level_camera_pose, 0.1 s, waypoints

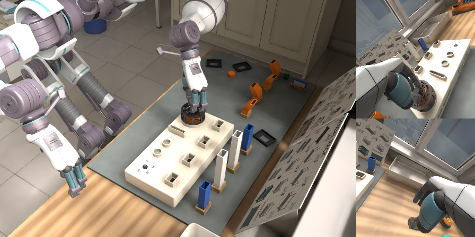R -279 841 665, -1 100 0, 67 0 -75, 45, tips 22 26 153, 30 90 155, 6 91 155. L 66 933 1086, 2 100 -1, -44 1 90, 17, tips 21 -40 153, 34 -78 154, 8 -76 155. Base. Camera 1077, 1 68 73, 100 -1 0
R430710416499600500567500425045t500500500i500500500m500500500 L517733521502600499456501590017t500500500i500500500m500500500 B500500500

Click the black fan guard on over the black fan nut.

Rm499501500 L517729521502600499456501590031t500509500i500492500m500491499
